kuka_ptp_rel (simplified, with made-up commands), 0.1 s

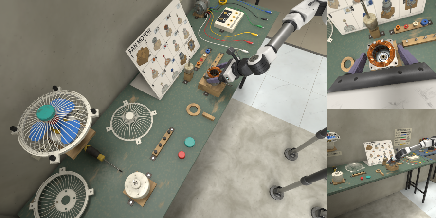R joints 44 96 -105 123 -142 71 95, 784 106 95, 72 0 -69, -1 -100 -1, 88. Torso joints 640. Base. Camera 595 762 913, 31 -39 -87, -84 -53 -6

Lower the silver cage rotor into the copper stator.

PTP_REL {A1 0.45, A2 0.80, A3 1.07, A4 1.12, A5 1.12, A6 0.67, A7 -0.06}
